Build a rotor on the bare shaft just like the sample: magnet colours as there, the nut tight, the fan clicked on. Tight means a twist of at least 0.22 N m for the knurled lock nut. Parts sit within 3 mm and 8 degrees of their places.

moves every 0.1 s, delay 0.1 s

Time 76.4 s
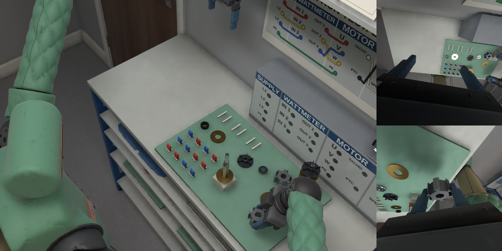C552 R538783398457589515467500406053e533714268 L518712532500600500552500415110e394677550

R478449541e507464537
R476455544500502500500e507465540
R474459548500503501500e507465546
R472464550e507467550
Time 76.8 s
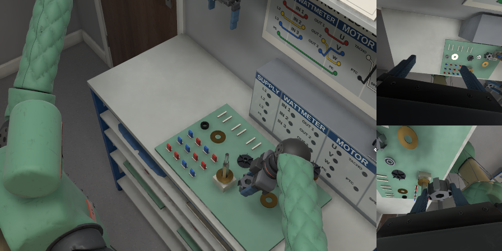C552 R529764416458589516464499407053e534699283 L519713532500600500552500415110e394677549

R472474550501502500500e507472551 L498498500
R474484547501502500500
R481497533
R490507518
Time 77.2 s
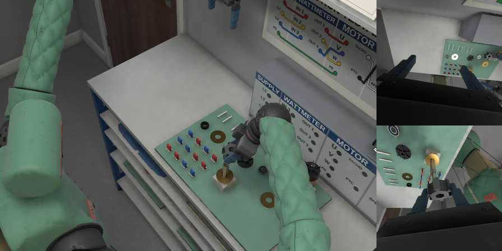C552 R520757435458589517462499408053e536688301 L518713533500600500552500415110e394677549

R496508506
R499504500
R500501499
R499501499
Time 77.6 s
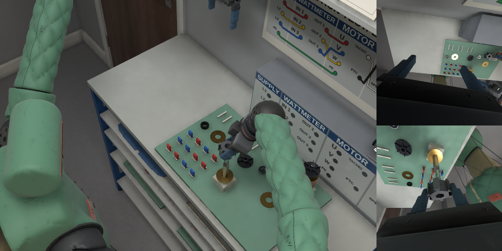C552 R519760437458589517462500408053e537688303 L518712532500600500552500415110e394677549

hold
hold
hold
hold
R500515499
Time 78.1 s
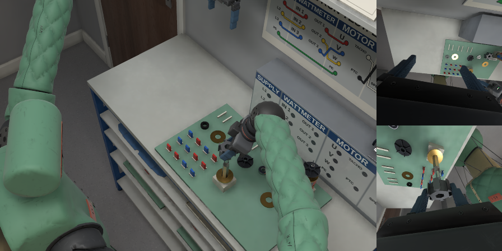C552 R519761437458589517462500408053e537688303 L518713533500600500552500415110e394677549

R500530498e512515508
R500531499
R500521499
R499512500
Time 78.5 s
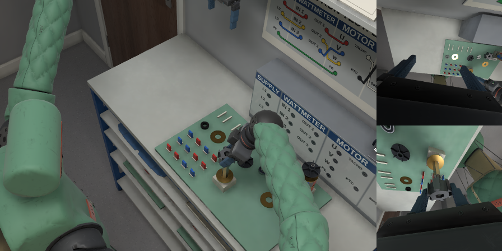C552 R519772437458589517462499408053e540692305 L519713532500600500552500415110e394677549

R498507499
R499504499
R500503500
hold
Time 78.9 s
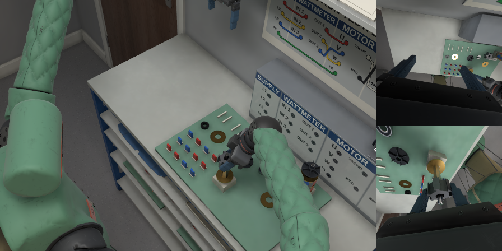C552 R519775437458589517462500408053e540693305 L518712532500600500552500415110e394677549

R499499500
R498499499
hold
R499499499
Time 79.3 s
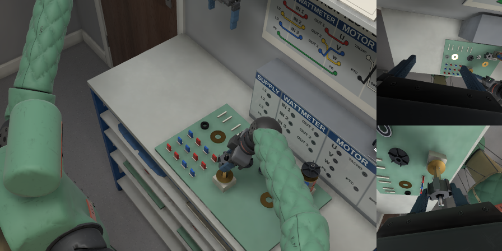C552 R519776437458589517462500408053e540693305 L518713532500600500552500415110e394677549

R500500499
R500501499
R499502500
hold
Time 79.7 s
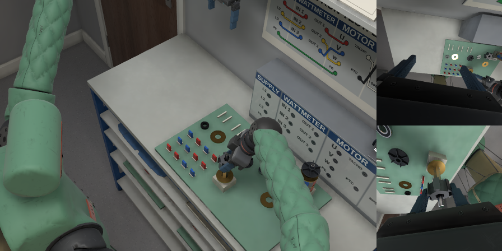C552 R519777437458589517462500408053e541693305 L518713532500600500552500415110e394677549

hold
hold
R499512499
R499526499
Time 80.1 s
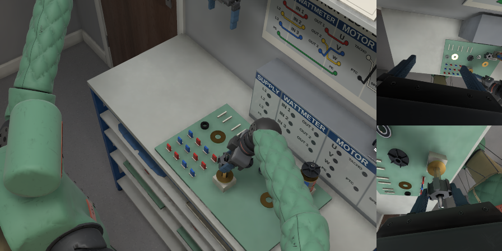C552 R519779437458589517462500408053e541694306 L518712532500600500552500415110e394677549

R499530499
R500523500e510514510
R499516500
R499510499
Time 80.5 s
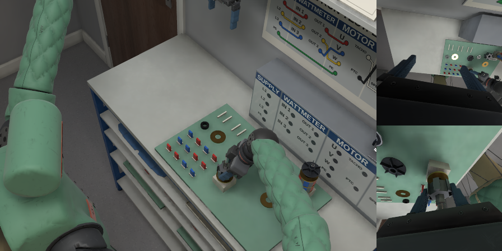C552 R519790437458589517462499408053e543697308 L519713533500600500552500415110e394677549

R499505499
R499503500
R499501500
hold
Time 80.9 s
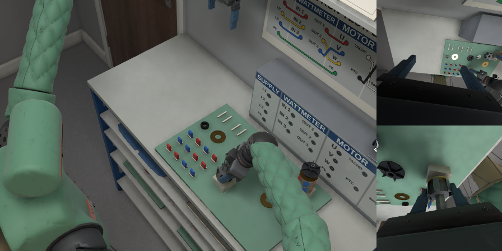C552 R519792437458589517462500408053e544699309 L518712532500600500552500415110e394677549

hold
R499498500
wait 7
R499499500500500500515 L499499500500500500460
L499499500500500500460
L498499499500500500460
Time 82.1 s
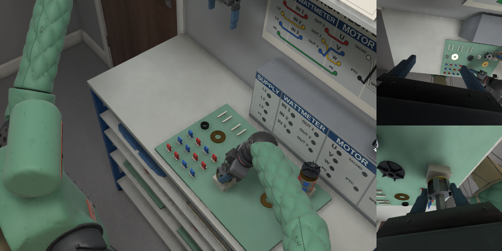C552 R519792437458589517462499408068e544698309 L518713533500600500552500415104e394677549

L498498499500500500460
L499498499500500500460
R499498499 L499498499500500500464
hold
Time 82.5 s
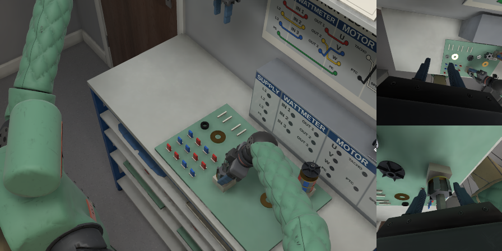C552 R519792437458589517462499408068e544699309 L518713532500600500552500415033e394677549

hold
R500497499 L498502497
R504489497 L496512484
R510479494 L494524469500499499500
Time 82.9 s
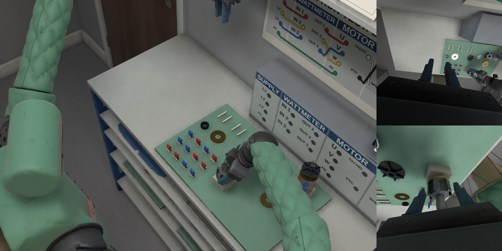C552 R520791437458589517462499408068e544698308 L518715530500600500552500415028e394678550

R520467485 L491534456e505503501
R528461476 L490539449500499500500e507502499
R533463466 L490541446500498500500e512502499
R536471458 L490542445e515503498
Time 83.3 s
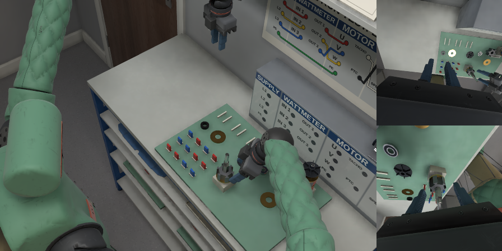C552 R529778429458589517461500408068e541698299 L515729513500600500553500415028e393678550

R537478453500500500500 L490542446499498500500e518502496
R537484451 L490542446499498500500e522502494
R537487449 L490543445499498500500e526500493
R536490448 L489543446499498500500e529500491
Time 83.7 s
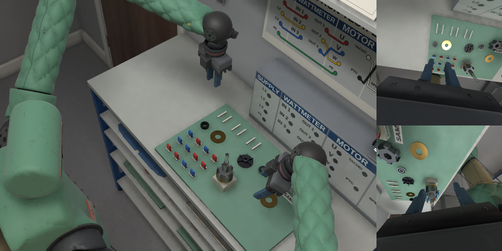C552 R544770409458589518461500408068e535704280 L511747490500600500556500417028e397677548

R534491448 L489543447500498500500e532501489
R534491447 L489545449500498500500e535502486
R533488449 L490547451499498500500e538503485
R529484455 L491550455e541505485
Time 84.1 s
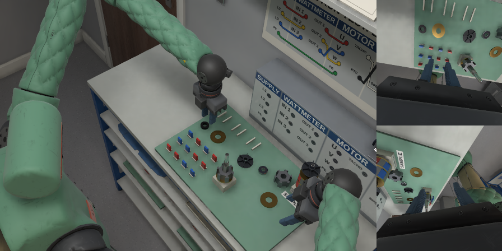C552 R559766387458589518461500408068e529713264 L506766468500600501559501419028e408676543

R520481468 L492554462499499499500e543509485
R511482482 L493554471e541513487
R503488493 L495547483499499500500e535515491
R500494499 L496534492
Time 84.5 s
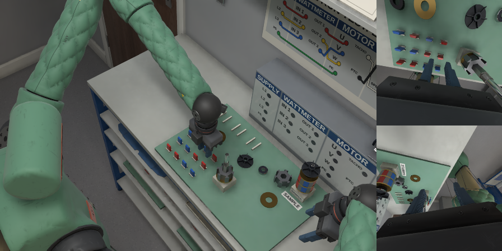C552 R567760375458589518461500408068e525718257 L503791452500600500560500420028e427679535

L498516499
R498498500
hold
hold
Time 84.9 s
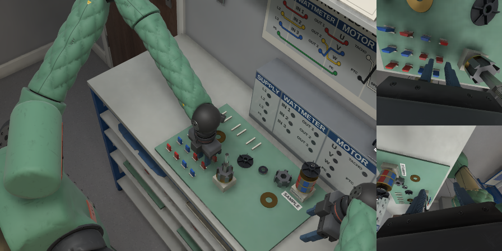C552 R567759375458589517461500408068e525717257 L503796452500600500560500420028e429680535

hold
hold
R499499502
L498498501
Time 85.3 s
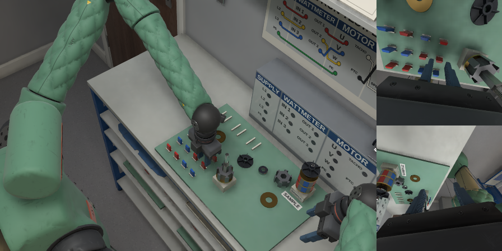C552 R567759375458589517461500408068e525717257 L503796452500600500560500420028e429680535

hold
R498498501 L498498500
hold
hold
R499498500 L499503500
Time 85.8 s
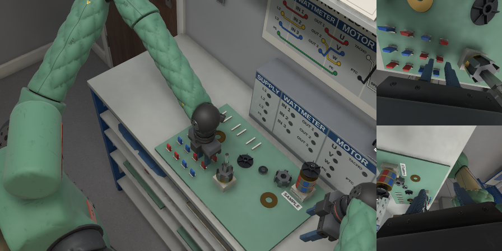C552 R567759375458589517461500408068e525717257 L503796452500600500560500420028e429680535

L499510500
L499512500500499500500
L499510500
L499505500
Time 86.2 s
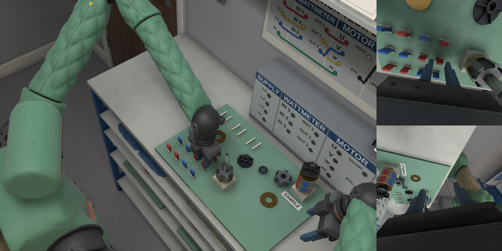C552 R567759375458589517461500408068e525717257 L503799452500600500560500420028e431682535

hold
hold
hold
hold
L499499501500500500488
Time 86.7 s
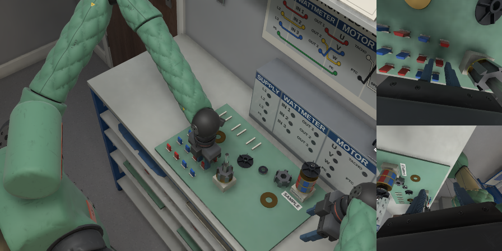C552 R567759375458589517461500408068e525717257 L503801452500600500561500421028e431683535

hold
hold
hold
L498496500
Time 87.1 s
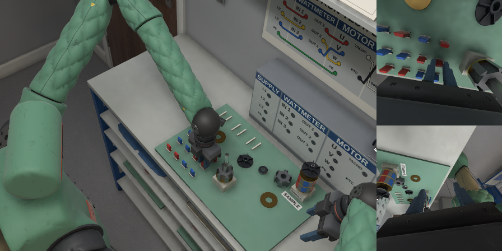C552 R567759375458589517461500408068e525717257 L503801452500600500561500421018e431683535

L498485500e498496498
L499471499500502499500
L501453494500507499500
L504443488500513500500e492490497
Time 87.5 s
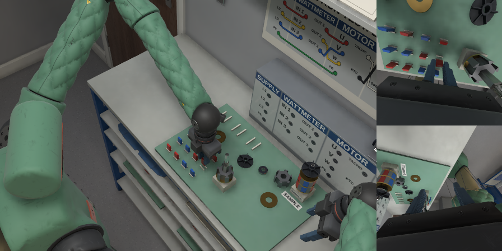C552 R567759375458589517461500408068e525717257 L504790451500600500557500418018e427679535

L508448481500520500500e504493491
L513459473500525500500e517500488
L516481471500524500500e529509487
L518497474500521500500e534513486
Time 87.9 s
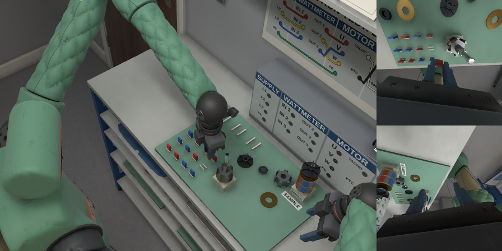C552 R567759375458589517461500408068e525717257 L509773441500600500529500404018e430677531

L516510483500515500500e531515489
L511515493500509500500
L505511498500505500500
L500505500
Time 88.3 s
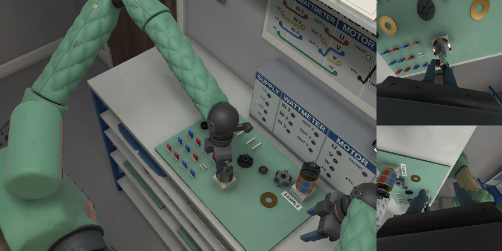C552 R567759375458589517462500408068e525717257 L514779436499600500513500401018e438681528

L498502500
L498501500
L499500500
hold
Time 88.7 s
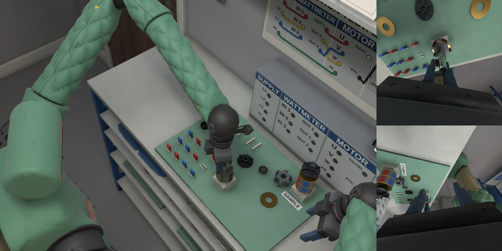C552 R567759375458589517461500408068e525717257 L514780436500600500513500401018e439682528

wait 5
L498499500
hold
hold
hold
L499499500
L499500500500501500500
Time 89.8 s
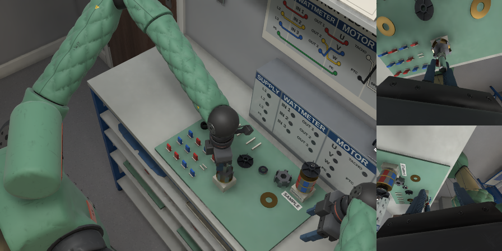C552 R567759375458589517461500408068e525717257 L514780436500600500513500401018e439682528

L499501500
L499501500
L499502500
L499503500
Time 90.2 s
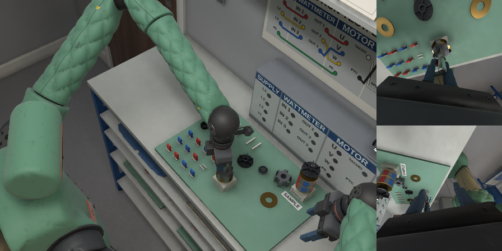C552 R567759375458589517461500408068e525717257 L514781436500600500512500401018e439682528

L498504500
L498505501
L498505501
L499498500
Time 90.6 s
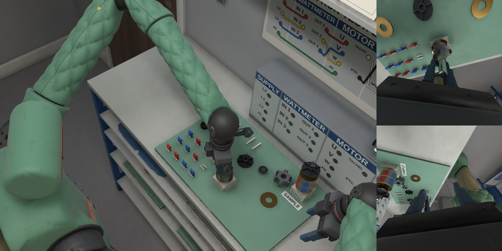C552 R567759375458589517461500408068e525717257 L514783436500600500512500401019e440683529

hold
hold
L498499500
hold
hold
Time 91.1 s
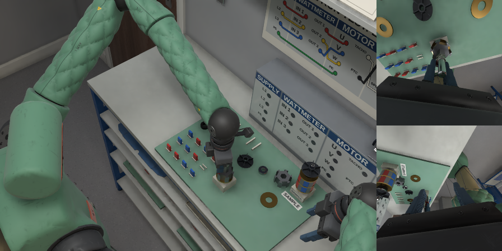C552 R567759375458589517461500408068e525717257 L514782436500600500512500401018e440683528

L498497501500500500494
L499496501
L499495500
L499495500
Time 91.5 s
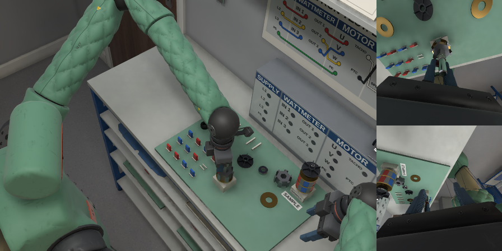C552 R567759375458589517461500408068e525717257 L514781436499600500512500401018e440683529

hold
hold
hold
L498499500502500500500
L499499500505500500500
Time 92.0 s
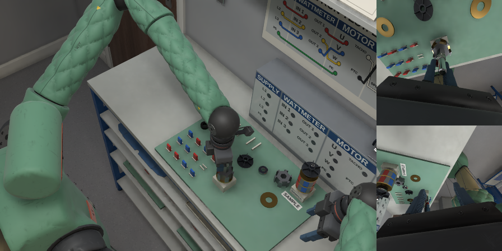C552 R567759375458589517461500408068e525717257 L514781436499600501512501401018e440682528

L499500500505500500500
L499500500503500500500
L498501501
L498502501
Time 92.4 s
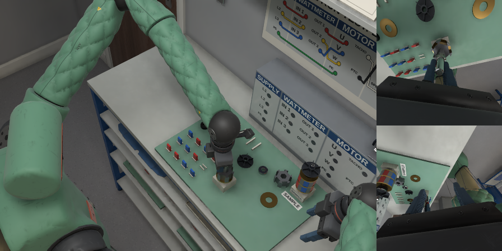C552 R567759375458589517461500408068e525717257 L514781436499600506512506401018e441681525

L499504501
L499504500
L499503500
L498503500
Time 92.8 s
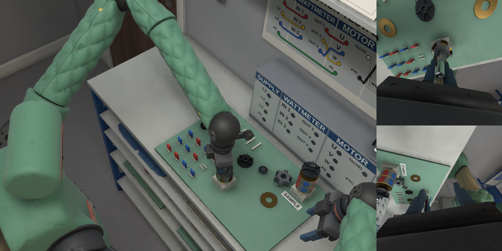C552 R567759375458589517462500408068e525717257 L514783436499600506512506401018e442682525

L498503500
L498503500e506503497
L499502500
L499501500
